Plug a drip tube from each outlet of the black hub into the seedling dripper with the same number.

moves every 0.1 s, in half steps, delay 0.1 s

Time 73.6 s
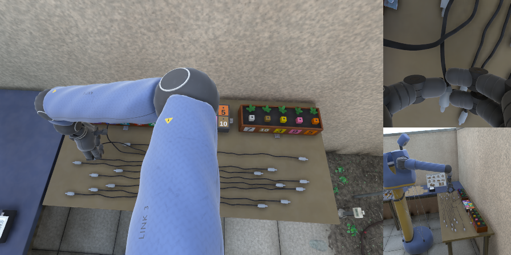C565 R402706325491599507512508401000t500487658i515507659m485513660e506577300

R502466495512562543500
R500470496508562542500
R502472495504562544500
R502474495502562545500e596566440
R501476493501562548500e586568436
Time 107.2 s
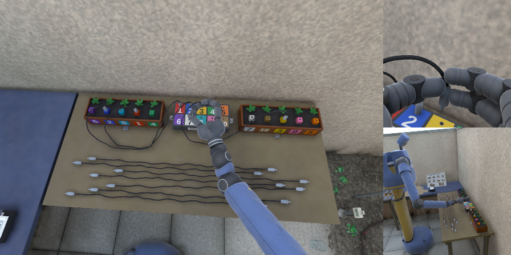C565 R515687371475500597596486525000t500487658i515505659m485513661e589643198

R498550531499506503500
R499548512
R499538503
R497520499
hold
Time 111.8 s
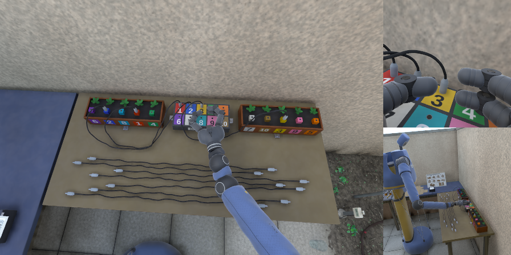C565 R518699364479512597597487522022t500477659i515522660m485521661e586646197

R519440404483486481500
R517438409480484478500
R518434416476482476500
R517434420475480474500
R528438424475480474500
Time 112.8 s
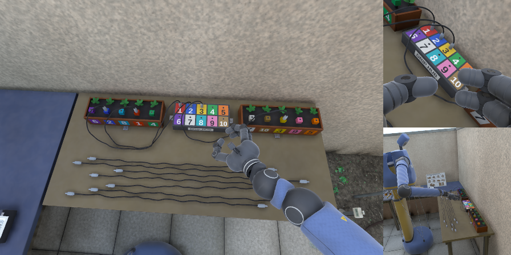C565 R537673323469560573572465560022t500477659i515522660m485521661e628585180

R574494470473478475500
R573496472476478476500
R573496477476476476500
R575498478473476475500
R578502479473476475500
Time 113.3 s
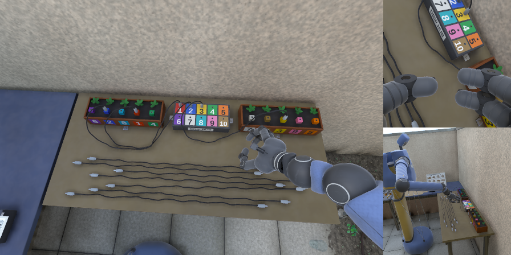C565 R557673315472581552549466580022t500477659i515522660m485521661e632570180

R580506478473476475500
R585514476473476475500
R589522474471474473500
R589544474468470472500
R584568478468470472500e476552565
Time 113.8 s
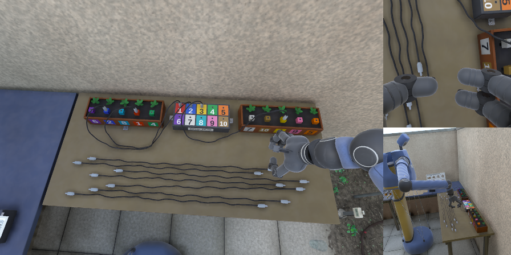C565 R580678308484595525521478595022t500477659i515522660m485521661e631571186

R563590485472472475500e469562573
R541600493475476478500
R522596495481484482500
R512576497488490488500
R504546498492494492500
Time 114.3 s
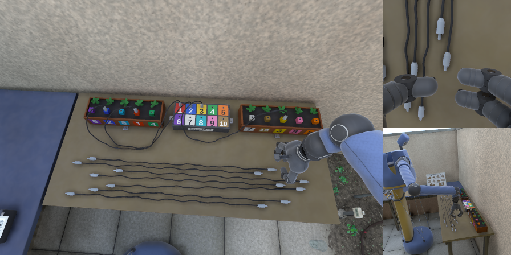C565 R594703304498600502498498600022t500477659i515522660m485521661e623586201

R499516498
hold
hold
R483518501
R470540500502502499500
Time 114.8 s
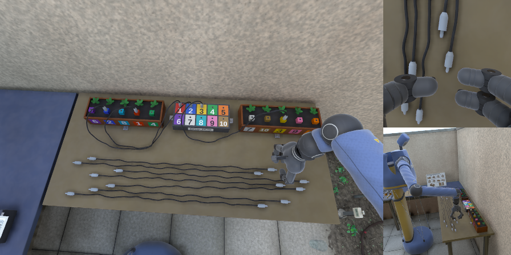C565 R595707304500600500496500600022t500477659i515522660m485521661e621590205

R465554500
R471554499
R479546498
R490536498
R497524499
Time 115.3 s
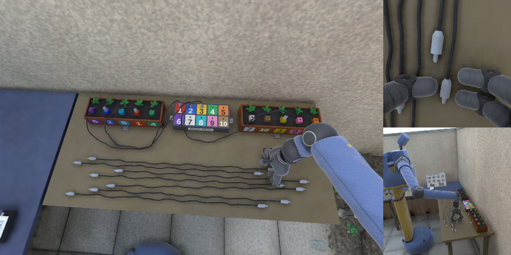C565 R588722305500600500497500600022t500477659i515522660m485521661e617598207

R497516497
R499506498
hold
Rm500501500
hold
Rt500504500i500496500m500496500
Rt500505500i500495500m500495500
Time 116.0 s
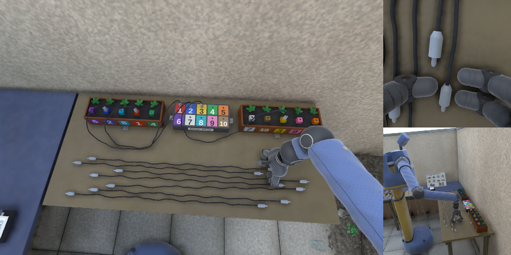C565 R588725305500600500497500600022t500477659i515522660m485521660e616600208

Rm500495500
Rt500504500i500495500m500495500
hold
Rt500499500i500500501m500499500
Rt500504497i500496498m500496498
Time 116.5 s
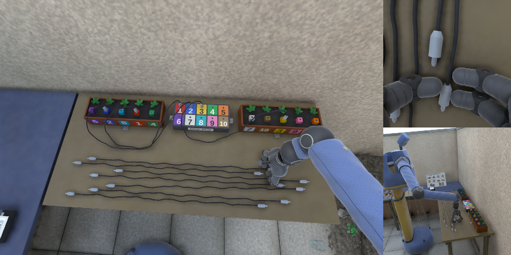C565 R588725305500600500497500600009t500483659i515515660m485515660e616600208

Rt500509494i500492496m500492496
Rt500513492i500489494m500488494
Rt500510495i500492496m500490495
Rt500506498i500497499m500493497
Rt500502500i500500501m500495499
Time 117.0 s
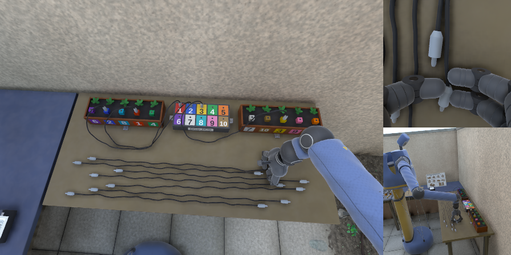C565 R588725305500600500497500600003t500486656i515510658m485513659e616600208

Rt500501500i500501501m500496499
Rt500501500
R497498499t500501500m500497499
hold
R497492499t500503499i500498499m500495498
